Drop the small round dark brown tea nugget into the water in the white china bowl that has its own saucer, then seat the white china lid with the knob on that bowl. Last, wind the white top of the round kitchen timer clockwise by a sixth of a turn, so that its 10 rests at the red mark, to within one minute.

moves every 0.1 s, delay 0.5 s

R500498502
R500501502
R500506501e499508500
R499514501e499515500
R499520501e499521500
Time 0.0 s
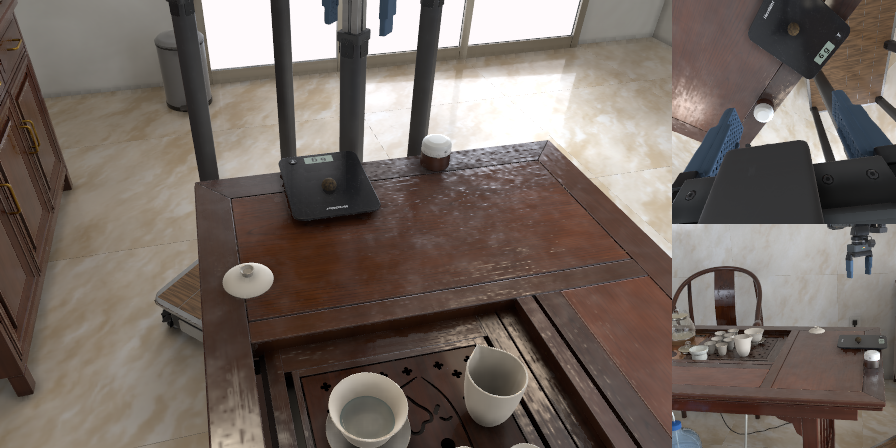C538 R509577486500600499415500553094e433522439

R500524502e500523500
R500523502e500523500
R500521502e500523500
R500519501e499522500
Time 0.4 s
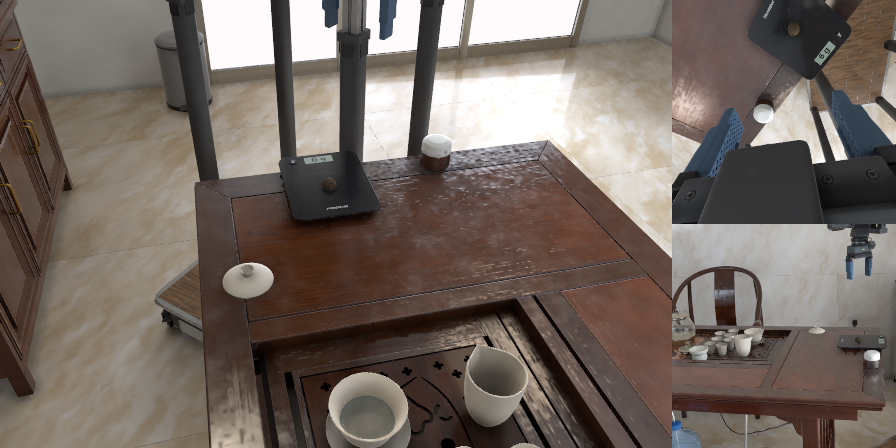C538 R509579486500600500415500553094e433523439

R500517501e499519500
R499515501e499516500
R499516502e500518500
R500519502e500521500
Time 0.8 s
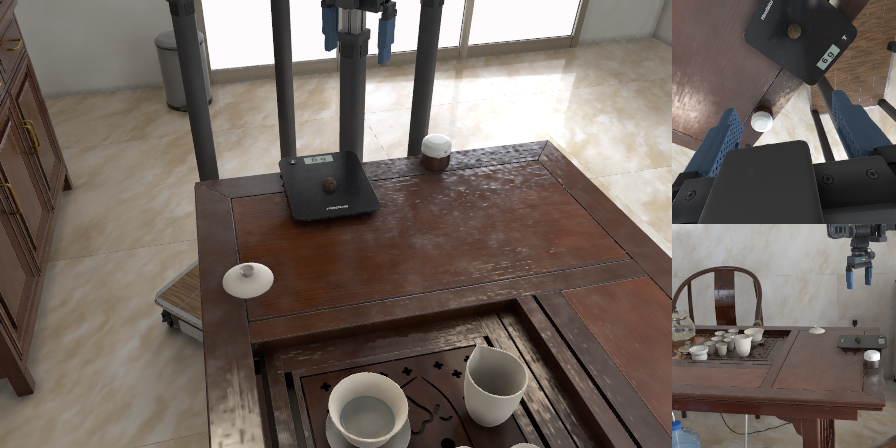C538 R509589486500600500415500553094e433533439

R500518501e500520500
R500514501e500518500
R500508501e501512500
Re501504500
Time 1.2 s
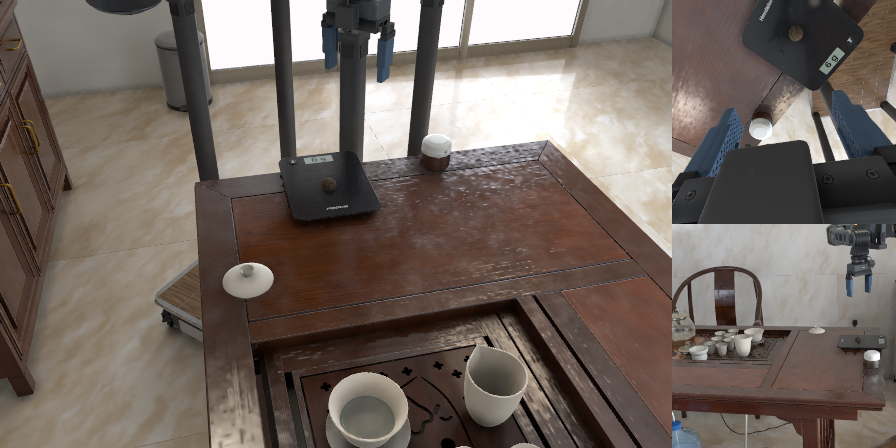C538 R509597486500600500415500553094e433541439

hold
hold
hold
hold
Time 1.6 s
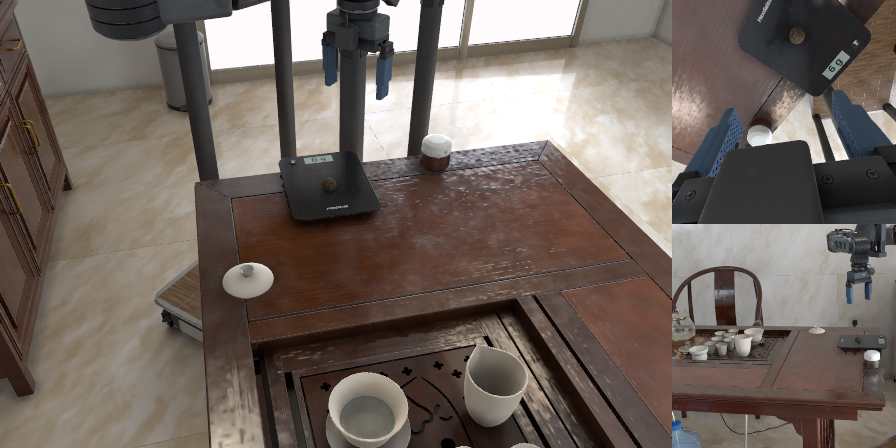C538 R509605486500600500415500553094e433549439

R496500498503498500460
R492500495506495500460
R488501490510492500460
R485503488513490500500
R482508485513488500460
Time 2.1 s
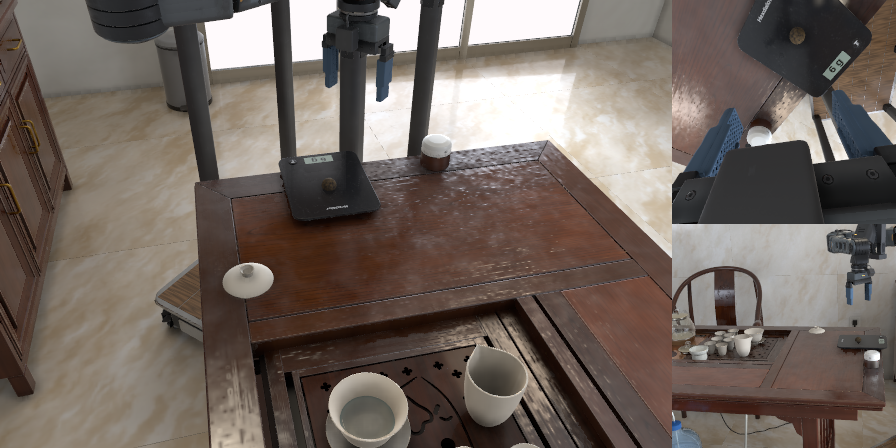C538 R509605486500600500415500553094e433550439

R480512484512487498464
R479518484510486497500
R478523485508484496500
R479529487505483495500
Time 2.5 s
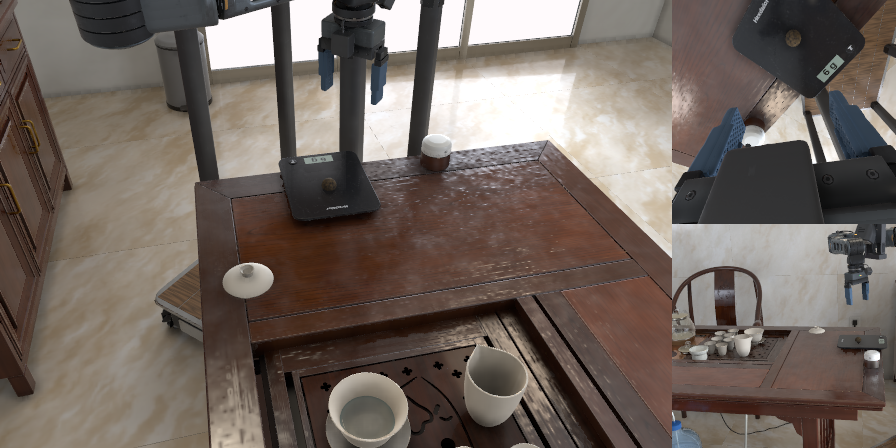C538 R506606483500600508412496547084e427553439

R481534489502484493500
R484538493499484493500
R488539498495484493500e484523512
R496539506492485494500e495521509
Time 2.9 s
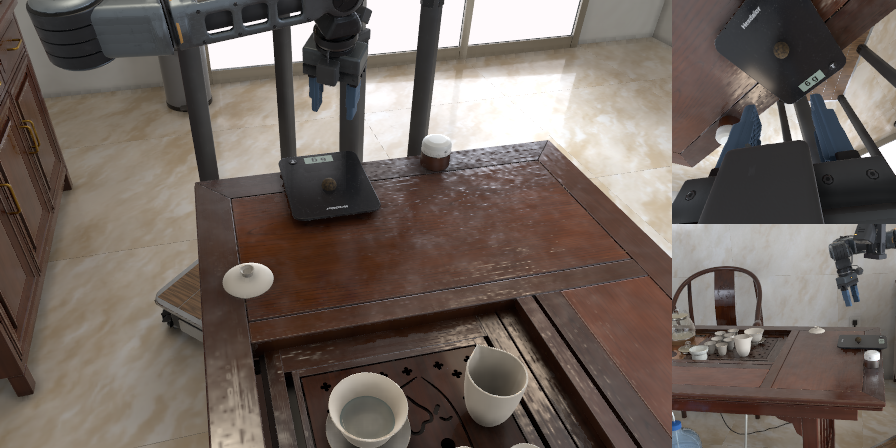C538 R498611476499597525405491528048e412561441

R503537514489486496500e507516504
R511529521488489499500e521511498
R515521524488492501500e531509496
R514513521490495501500
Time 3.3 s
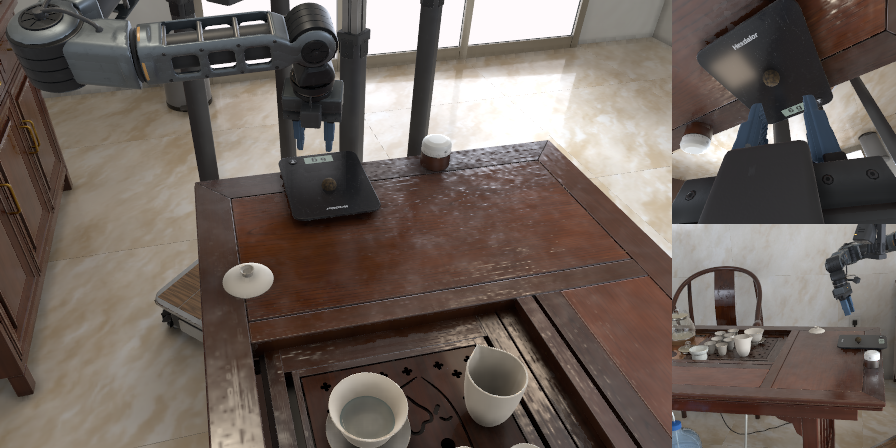C538 R490626471500595530400499504039e401571446

R511507515493497501500
R506502508496498501500
hold
hold
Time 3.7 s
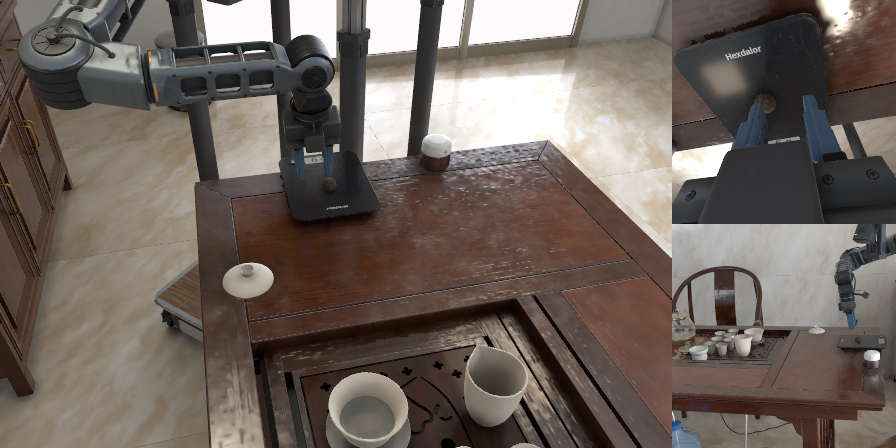C538 R491641476501599517401504484039e404578448

hold
hold
R500498502
hold
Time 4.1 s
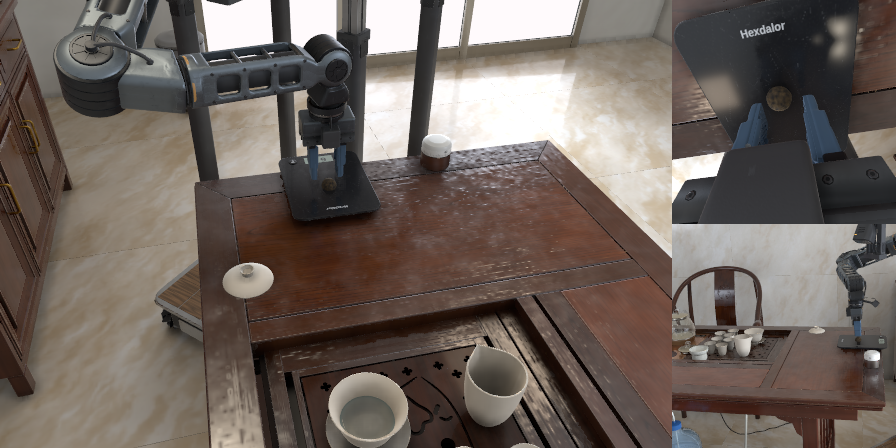C538 R496646482499600506402500478039e414580447

R500497502
hold
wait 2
R502508501
R503516500
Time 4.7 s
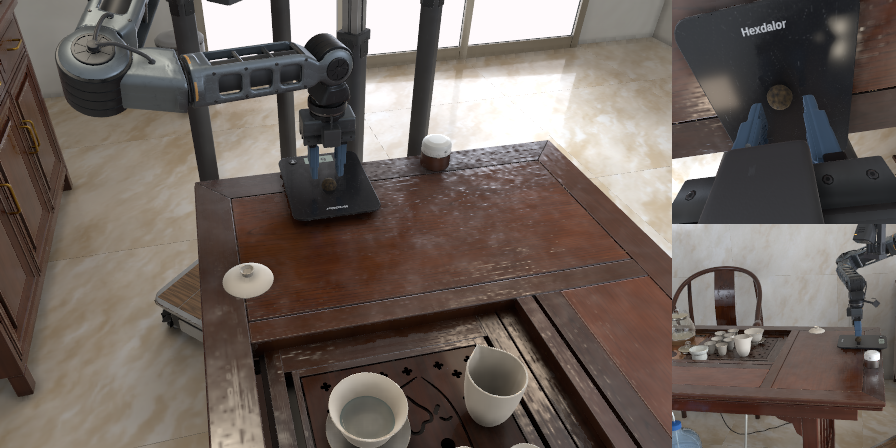C538 R496646482499600506402500478039e414580446

R498516499
R491512498
R480506496
R470501494
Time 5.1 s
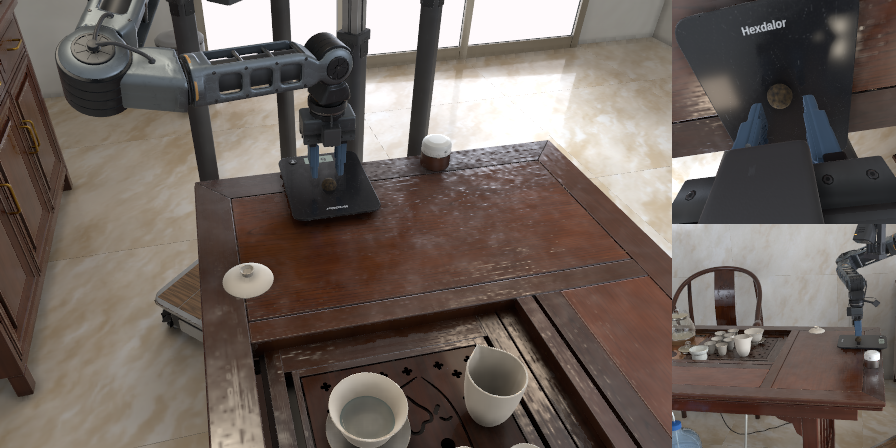C538 R496646482499600506402500478039e414580446

R466499493e463494506
R468499494e464494507
R478499496501500496500e465497510
R488499498502499491500e465500513
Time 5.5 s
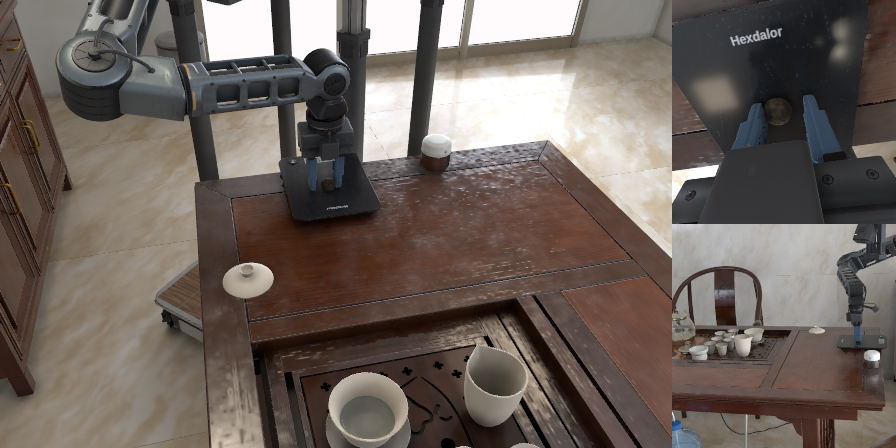C538 R494652482499600506402500478039e413582448

R495500499502500489500e467503515
R497500500502500489500e470504516
R498500500503500489500
R498500500503500490500
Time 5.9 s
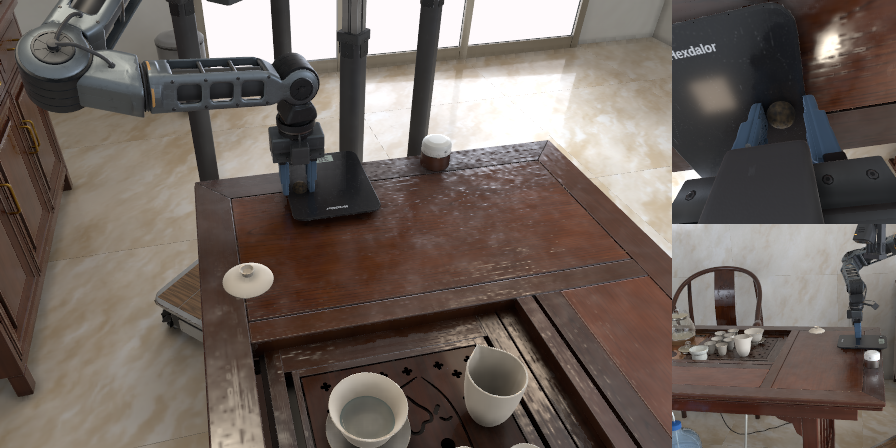C538 R481652479500600506402501478039e398580450

R498499500502500491500
R499499501501500493500
hold
R500499501500500499500
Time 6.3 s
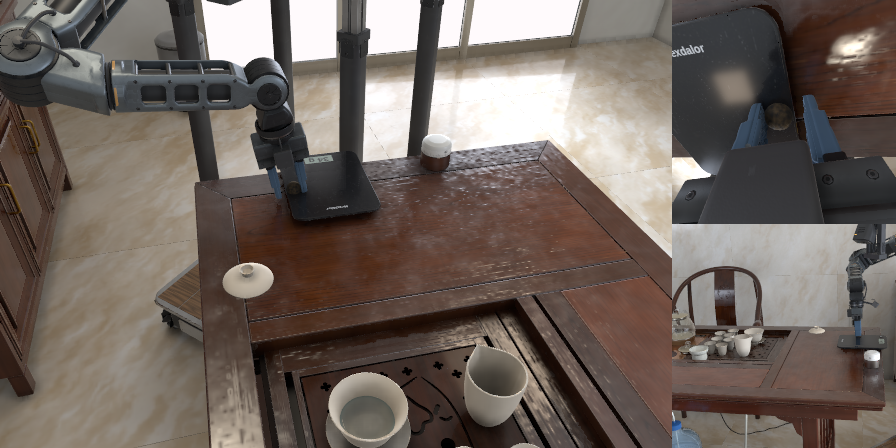C538 R479653478516598509404517478039e384581456

hold
hold
R500498501500500500497
R500498501500500500496
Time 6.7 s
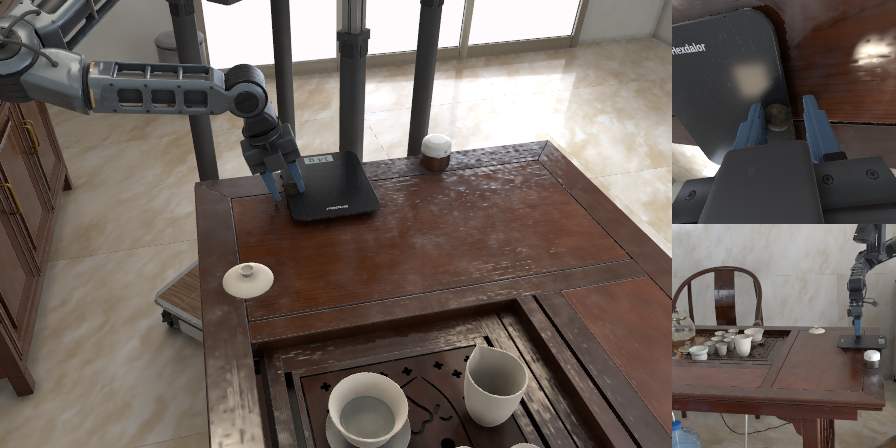C538 R478653478527595512407529478039e375582462

hold
hold
hold
R500499500500500500497
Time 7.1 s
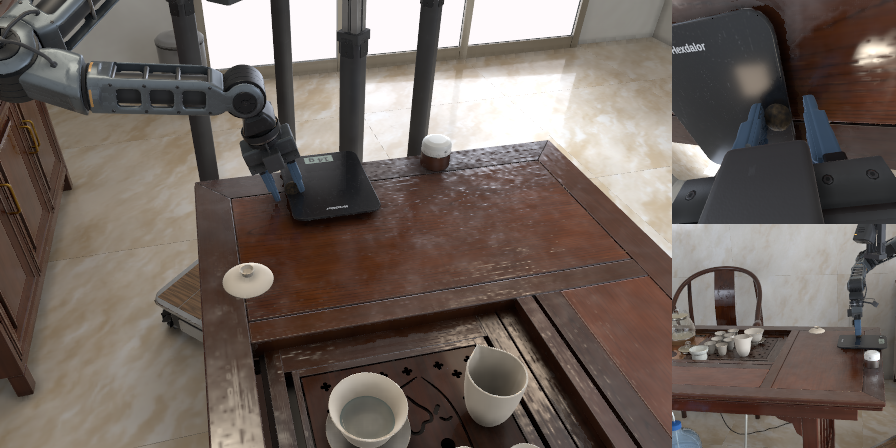C538 R478653478527595512407530478039e374582463

hold
R500499501500500500497
hold
R500499501500500500497
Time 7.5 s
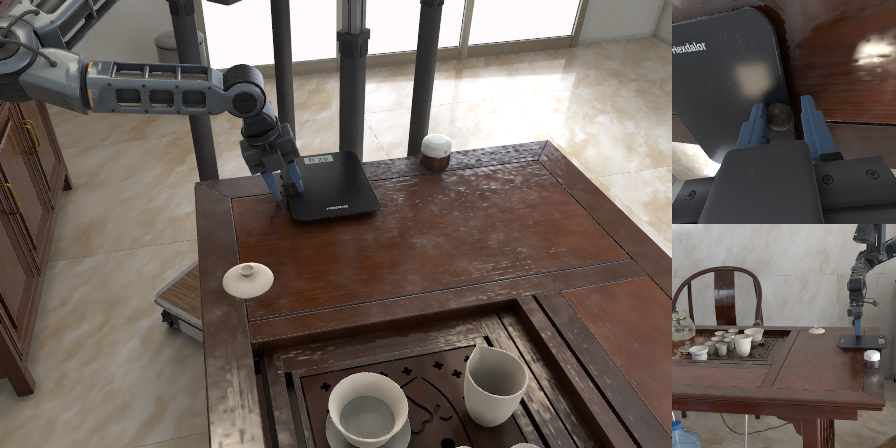C538 R478653478527595512407530478035e374582463

hold
R500498501500500500497
hold
hold
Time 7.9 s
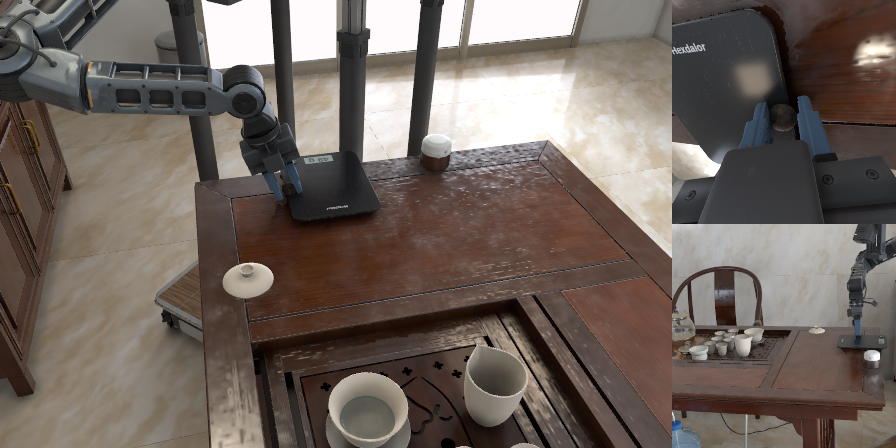C538 R478653478528595513407530479029e374582463

R501495501
R501486501
R503477495
R507469486499498501500e506483488
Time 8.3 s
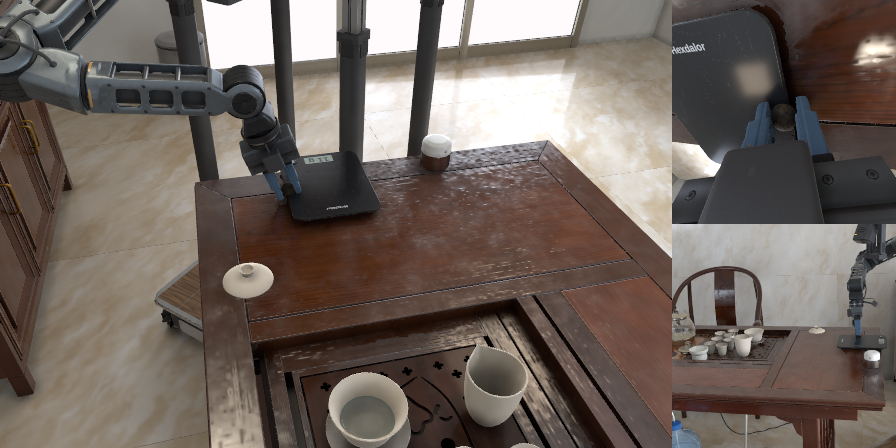C538 R478653478528595513407530479025e374582463

R512469474499496502500e513478482
R517475463499495502500
R520481454498495501500
R520483452497494501500
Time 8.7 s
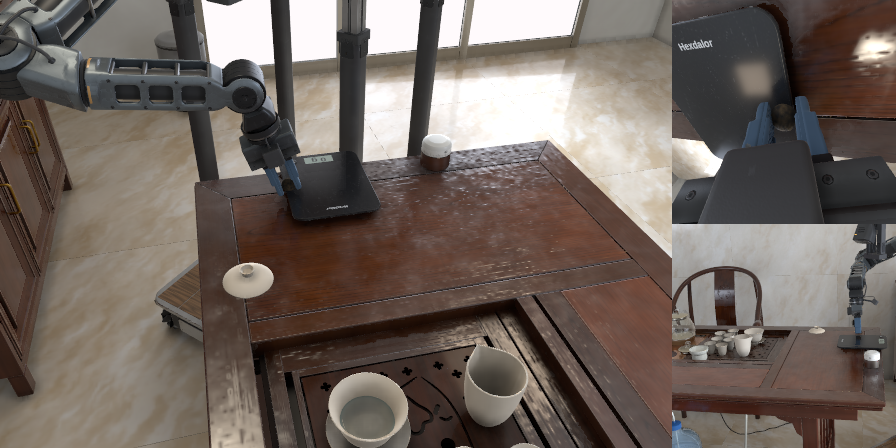C538 R478649478528595513407530478025e374581462

R518485451496494501500
R517486450494494500500
R516488448493495499500
R514489447492495499500
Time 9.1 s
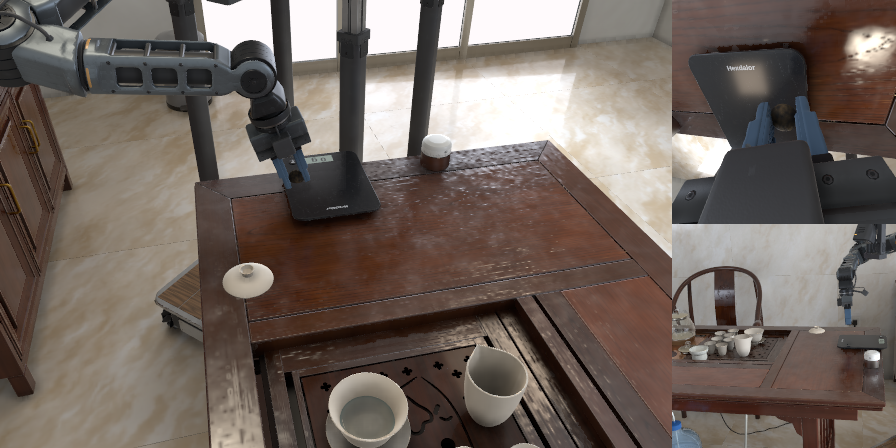C538 R484639465524596513408527473025e380572455

R513491447492495499500
R512492446490495498500
R510495446489496497500e513500496
R509497445488496497500
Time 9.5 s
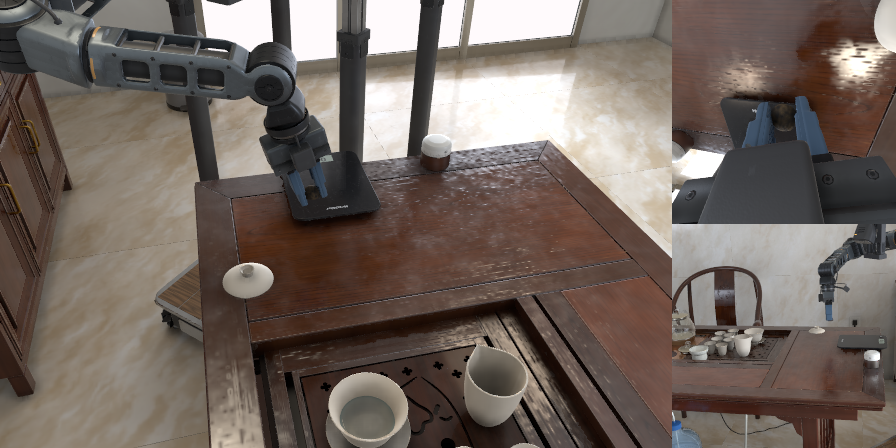C538 R492633443523597509410524463025e389564448

R508500444487496497500
R508502444486496496500
R506504444485496496500
R506507444485496496500
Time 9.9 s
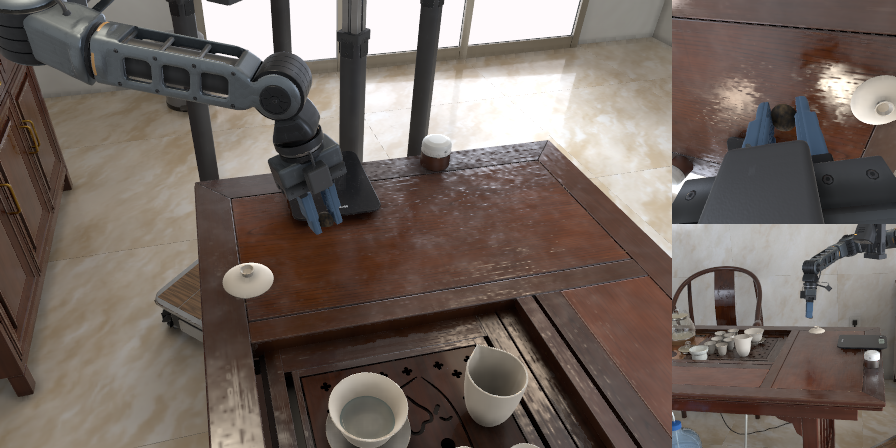C538 R497630420525597498414521453025e397559444

R506509445484497496500
R506511445483497496500
R506512450484498496500
R506512455486498497500
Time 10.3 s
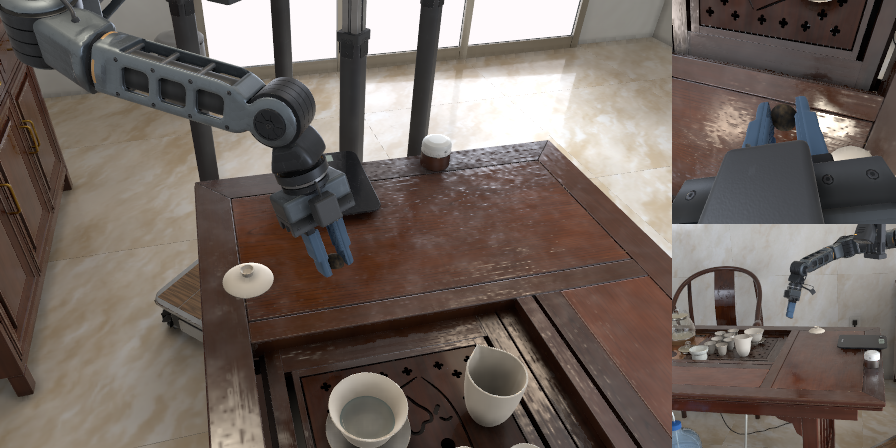C538 R501631396530594483418516445025e403560443

R506510465489498499500
R505507475491499499500
R503504486494500499500
R500502495
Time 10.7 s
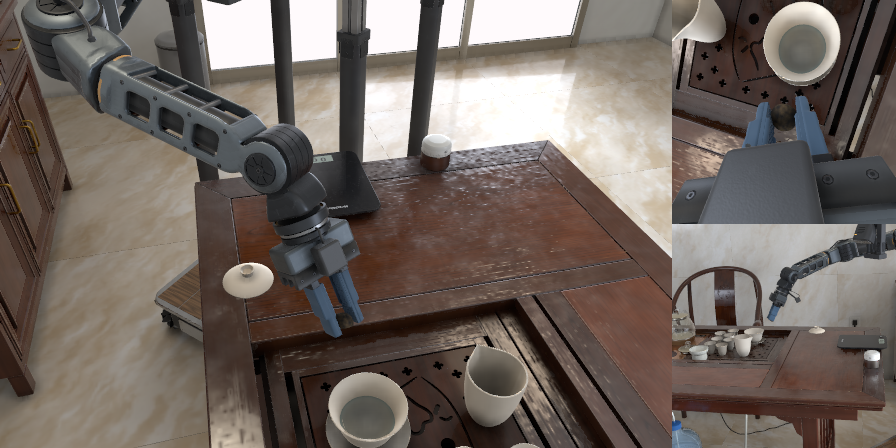C538 R504635372536586465422508438025e410564442

hold
hold
hold
hold
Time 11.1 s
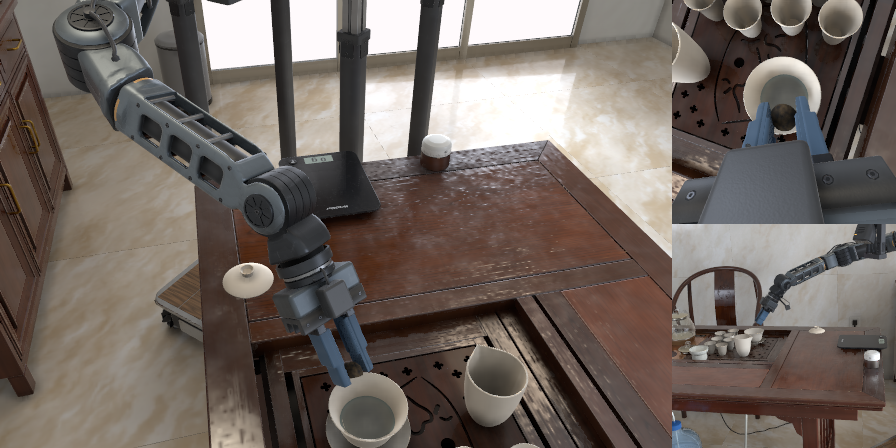C538 R507639357539579454423501436025e419569442

R506504499
R511510496
R512516496
R507518497
R504517500
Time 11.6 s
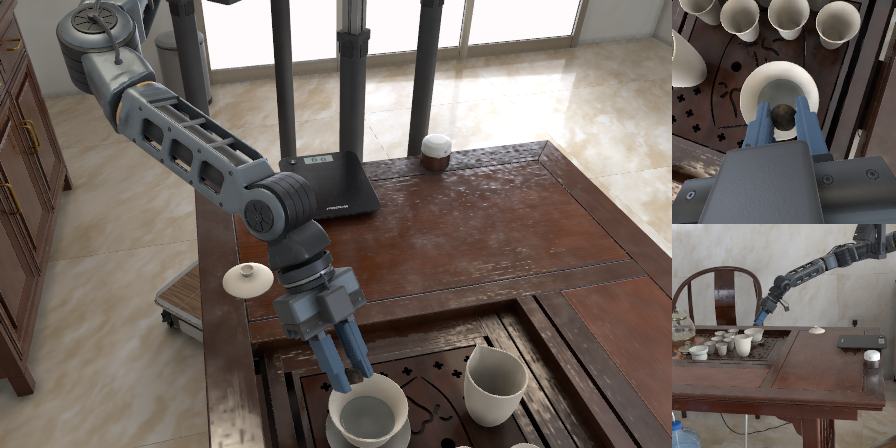C538 R507640357539579453423500436025e420570442

R501512501
R499506501
hold
hold
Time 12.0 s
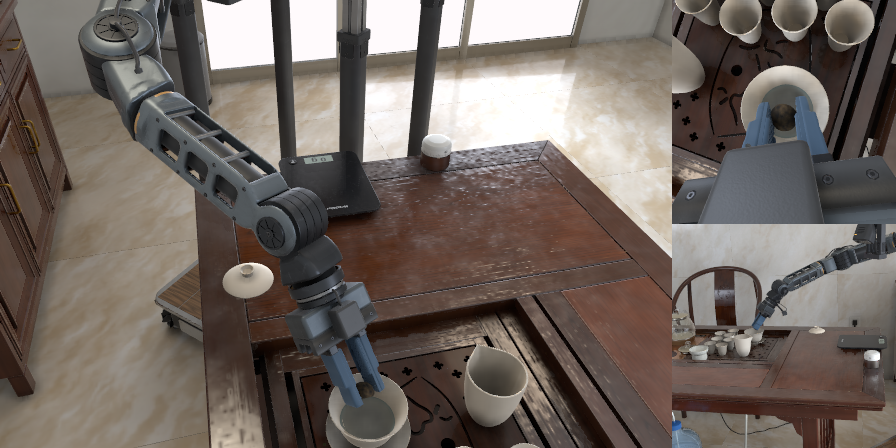C538 R511646355539579453423500436025e426572443

hold
hold
R500497501
hold
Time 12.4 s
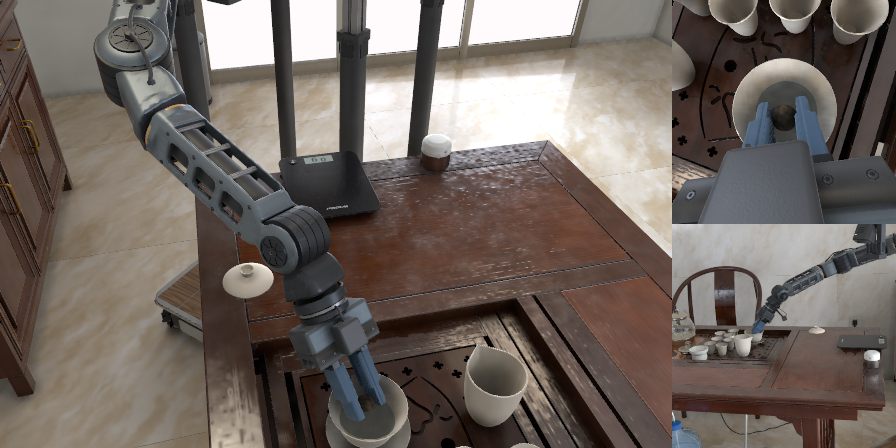C538 R511651354540579453423500436025e430576444

hold
hold
R500497502500499500511
hold
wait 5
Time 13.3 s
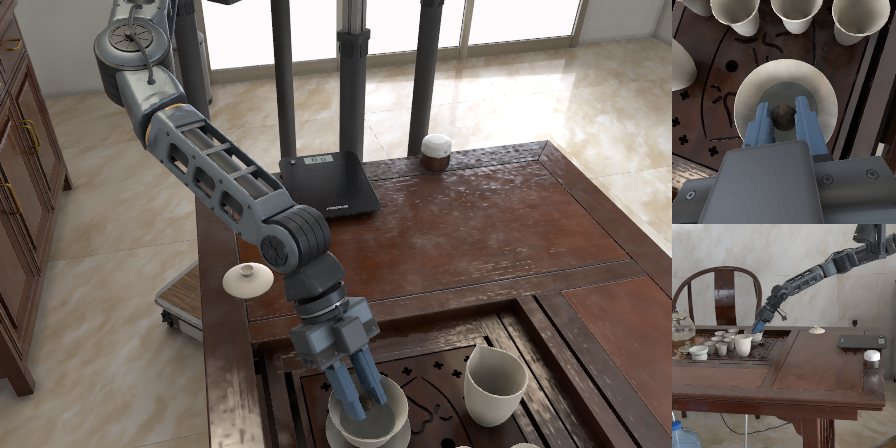C538 R512651355540579453424500436025e430576444

hold
hold
hold
R500490501499500500504
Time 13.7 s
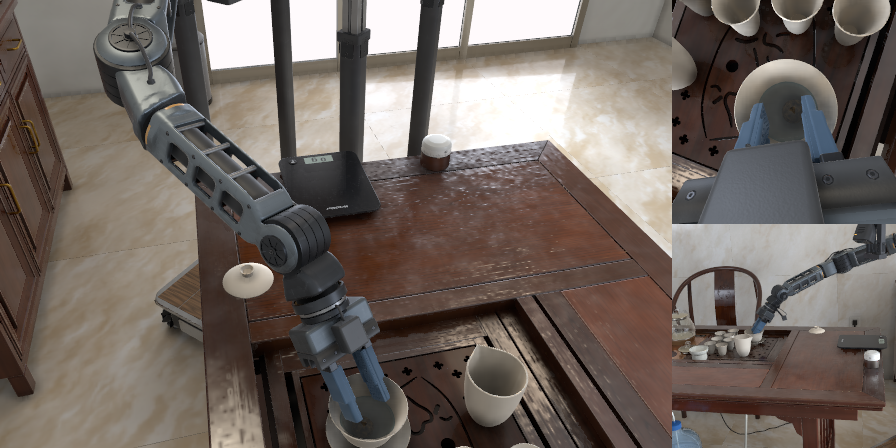C538 R512651355540579453424500436036e430576444

R499481502500500500500
R492473509502499500500e478490497
R484470518503496500500e462488498
R475472527504494499500
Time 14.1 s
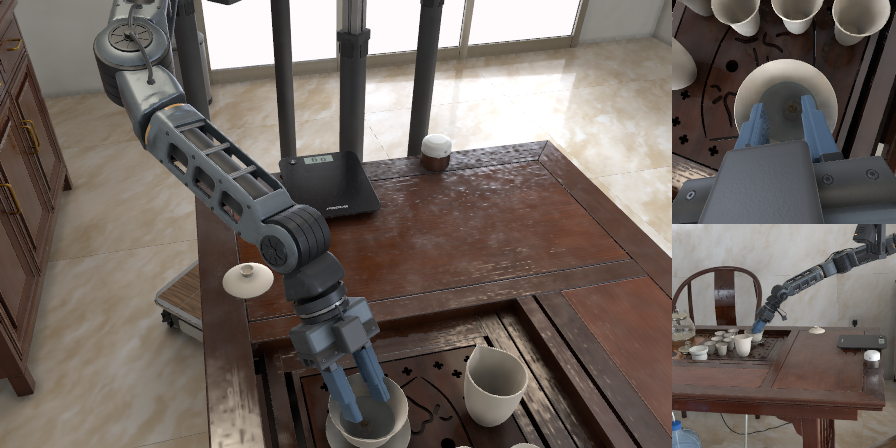C538 R512651355540579453424500436036e430576444

R470479535505492499500
R468483539504491499500
R468486541503491499500
R467489543502492499500
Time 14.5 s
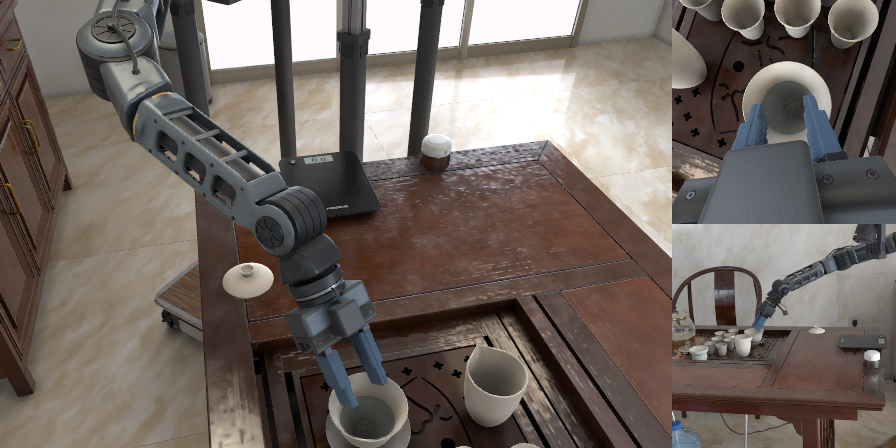C538 R509643357540579455424501435040e425573443

R468492543501493499500
R469495543500493499500
R469499544500493499500e455504525
R470502545499494499500e458507527
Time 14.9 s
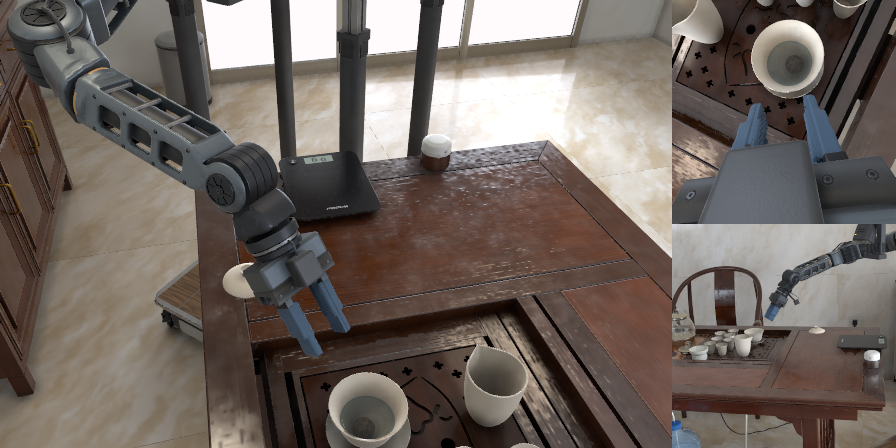C538 R497635371546581464432505427040e403568445

R471504545498494500500e461503527
R472507544497495500500e466488522
R473510542497495500500e470474517
R476511538497496501500e477474513
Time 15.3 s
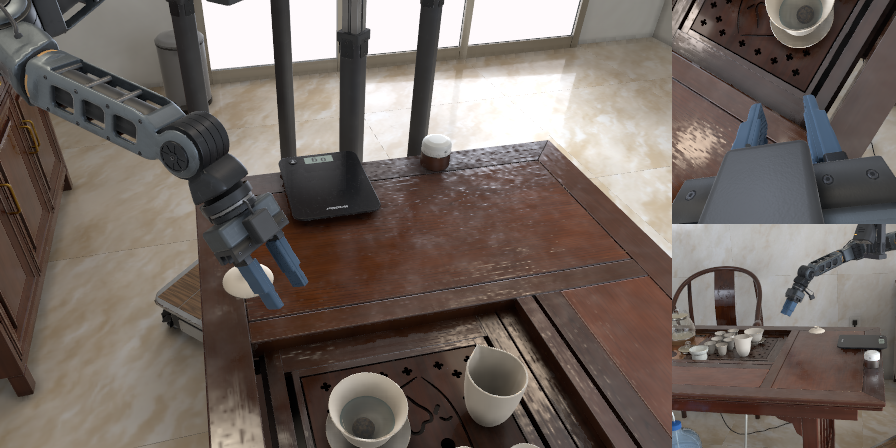C538 R483632389550581469440506420040e382566452

R479511534498497501500e481486514
R485509526499498501500e485498514
R490506518499498500500e489503512
R496503510
